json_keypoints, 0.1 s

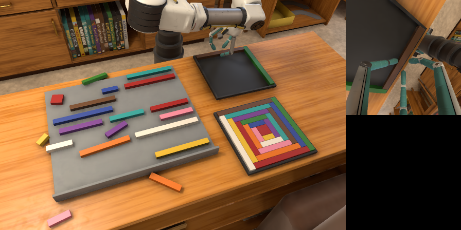R 301 122 31, -34 1 -94, -94 3 34, 36, tips 0 -24 200, 21 12 200, -21 12 200. Base. Camera 1135 -414 776, -58 24 -78, 33 94 4
{"arm": {"points": [341.9, 121.2, 143.6, 327.5, 121.5, 21.2, 275.2, 123.2, 40.0], "thumb": [0.0, -24.4, 199.5], "index": [20.9, 12.1, 199.9], "middle": [-20.7, 12.3, 199.8]}, "base": [0.0, 0.0, 0.000]}

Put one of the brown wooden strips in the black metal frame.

{"arm": {"points": [349.6, 115.4, 162.0, 337.7, 115.8, 38.9, 281.4, 117.5, 58.9], "thumb": [0.0, -26.9, 199.0], "index": [21.9, 13.1, 199.9], "middle": [-22.3, 12.8, 199.8]}, "base": [-0.1, 0.1, 0.000]}
